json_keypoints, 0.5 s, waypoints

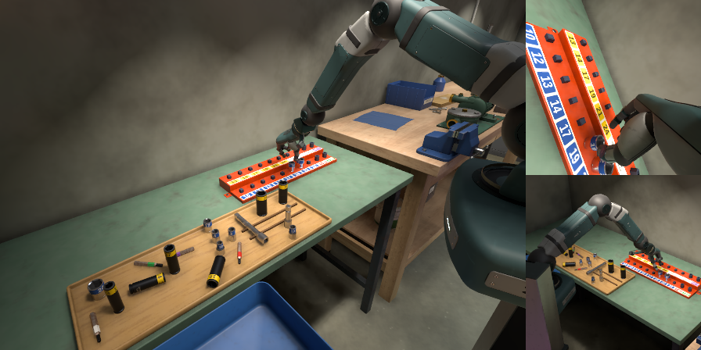R 638 -338 83, -4 -33 -94, 99 -11 0, 21, tips 15 21 124, 15 72 126, 7 43 74. Base. Camera 239 556 554, 44 -75 -49, -87 -49 -3
{"arm": {"points": [642.5, -298.2, 196.3, 617.9, -335.8, 83.2, 658.6, -340.2, 83.2], "thumb": [15.2, 21.4, 124.2], "index": [15.1, 71.8, 125.7], "middle": [6.7, 43.0, 73.6]}, "base": [0.0, 0.0, 0.000]}

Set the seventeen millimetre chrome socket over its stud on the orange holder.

{"arm": {"points": [719.9, -135.4, 216.6, 700.6, -153.7, 97.7, 742.1, -155.2, 98.5], "thumb": [15.1, 21.7, 124.2], "index": [15.9, 71.9, 125.7], "middle": [6.7, 43.4, 73.4]}}
